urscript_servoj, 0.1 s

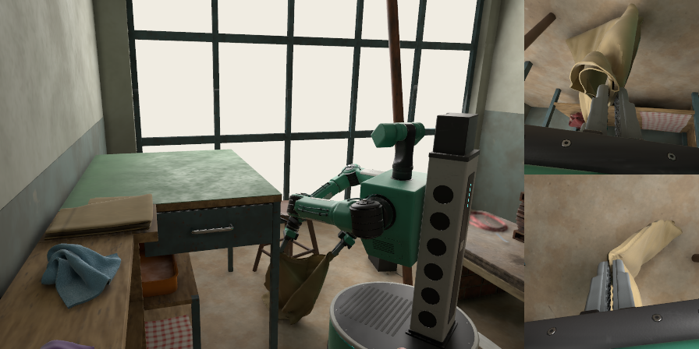R joints 87 24 -115 92 73 -41 40, 631 -22 370, 26 32 -91, 63 -77 -9, 4. L joints 80 -17 -114 98 -121 102 -25, 392 -142 387, 51 28 -81, -55 83 -5, 8. Torso joints 192. Base. Camera -439 1445 1225, 61 -75 -25, -77 -64 1
servoj([1.5213, 0.4129, -2.0068, 1.6121, 1.2828, -0.7218, 0.6988]) # right
rq_move(246) # right
servoj([1.4023, -0.3053, -1.9842, 1.7147, -2.1124, 1.7856, -0.4316]) # left
rq_move(235) # left
set_torso([0.192])
set_base([0.000, 0.000, 0.0000])

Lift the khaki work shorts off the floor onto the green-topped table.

servoj([1.5172, 0.4121, -2.0084, 1.6108, 1.2757, -0.7170, 0.7027]) # right
rq_move(242) # right
servoj([1.3954, -0.3051, -1.9863, 1.7116, -2.1196, 1.7868, -0.4335]) # left
rq_move(245) # left
set_torso([0.203])
set_base([0.000, 0.000, -0.0002])
